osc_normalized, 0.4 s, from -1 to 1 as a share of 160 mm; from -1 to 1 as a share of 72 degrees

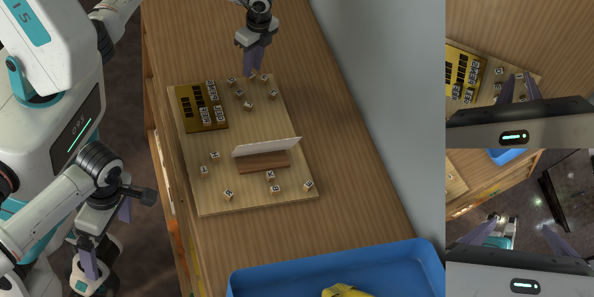R 316 -197 310, 0 0 -100, 0 -100 0, 128. L 341 617 58, 0 0 -100, 41 91 0, 29. Base. Camera 706 -800 1507, -18 60 -78, 93 37 7

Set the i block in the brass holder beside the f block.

[0.000, 0.000, 0.000, 0.000, 0.000, 0.000, -1.00, 0.005, -0.010, -0.065, 0.000, 0.000, 0.000, 0.55, 0.000, 0.000, 0.000]
